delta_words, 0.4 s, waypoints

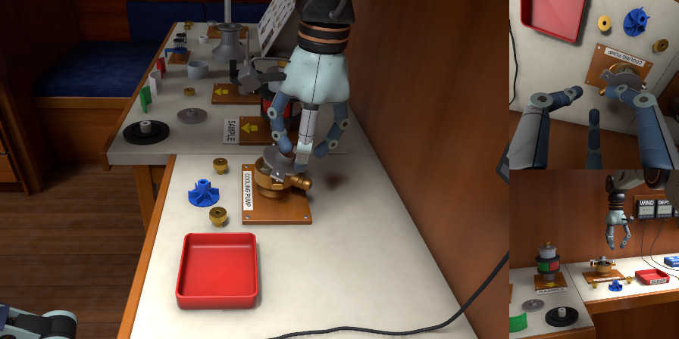R 75 283 464, -5 100 2, 17 -1 98, 39, tips 0 -28 147, 24 14 147, -23 14 147. Camera 410, 1 56 83, 100 -2 0

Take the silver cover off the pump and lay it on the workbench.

R left 11 down 6 away 55 tipaway 7 ccw 26 tipleft 8 open 1t500500500i500500500m499500500
